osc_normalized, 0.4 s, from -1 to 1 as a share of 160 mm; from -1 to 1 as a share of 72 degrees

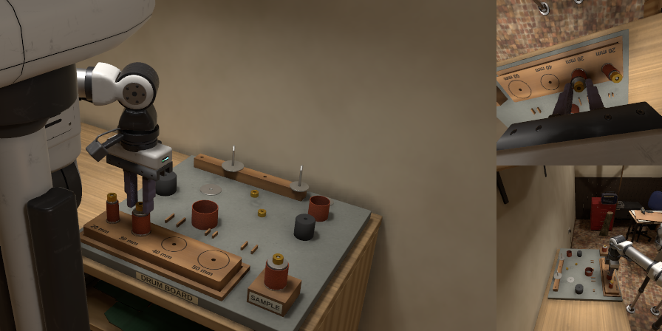R 533 57 916, 0 0 -100, 4 100 0, 26. Base. Camera -163 -486 1455, 80 38 -46, 46 -89 7

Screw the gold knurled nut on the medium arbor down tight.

[-0.001, -0.002, 0.003, 0.000, -0.001, 0.663, 0.53, 0.000, 0.000, 0.000]
